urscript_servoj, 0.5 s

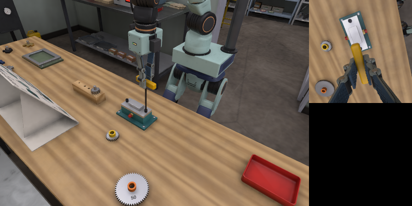R joints 21 21 33 101 -13 61 110, 500 45 201, 1 1 -100, -100 7 -1, 17. Torso joints 370. Base. Camera 964 439 596, -62 -47 -63, -62 78 3
servoj([0.3629, 0.3730, 0.5673, 1.7615, -0.2210, 1.0609, 1.9171])
rq_move(224)
set_torso([0.370])
set_base([0.000, 0.000, 0.0000])

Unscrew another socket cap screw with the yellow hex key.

servoj([0.4921, 0.4255, 0.7528, 1.7535, -0.3232, 1.0838, 1.1124])
rq_move(255)
